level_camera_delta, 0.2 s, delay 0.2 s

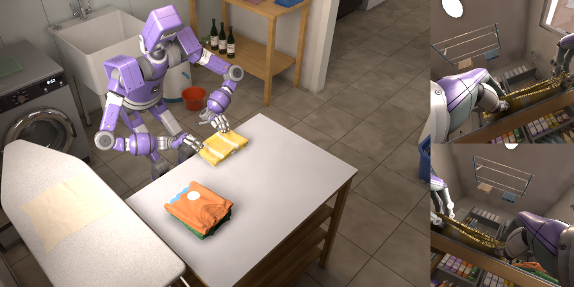R -116 1251 1369, 85 24 -46, 17 -97 -18, 6, tips 16 31 125, 22 53 126, 8 52 126, -13 49 123. L -5 1251 1475, 40 24 -88, -17 97 18, 1, tips 16 -37 125, 21 -53 126, 8 -52 127, -13 -48 122. Base. Camera 2102, -2 67 74, 100 3 0

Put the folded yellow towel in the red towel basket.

R500483502497500496494t504540482i497475488m497488493r500498499 L499483501496500497499t504460479i498523489m497514492r500500500 B500500500
